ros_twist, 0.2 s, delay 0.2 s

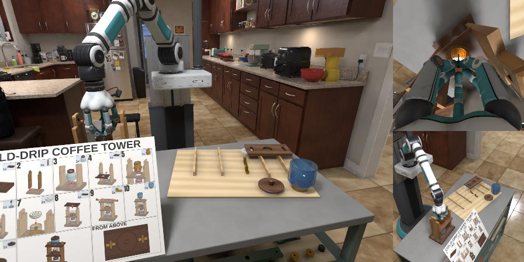R 605 -301 212, 0 0 -100, 100 -2 0, 15, tips 0 -15 145, 14 -5 145, 9 12 145, -9 13 145, -15 -5 145. Base. Camera 1380 -133 502, -91 19 -37, 21 98 -2

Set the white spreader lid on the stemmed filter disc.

twist: {linear: {x: -0.011, y: 0.001, z: 0.084}, angular: {x: 0.00, y: 0.00, z: 0.00}}
gripper: {position: 0.020}
thumb: {thumb_x: 0.000, thumb_y: 0.000, thumb_z: 0.000}
index: {index_x: 0.000, index_y: 0.000, index_z: 0.000}
middle: {middle_x: 0.000, middle_y: 0.000, middle_z: 0.000}
ring: {ring_x: 0.000, ring_y: 0.000, ring_z: 0.000}
little: {little_x: -0.006, little_y: -0.003, little_z: 0.003}
cmd_vel: {linear: {x: 0.000, y: 0.000}, angular: {z: 0.00}}
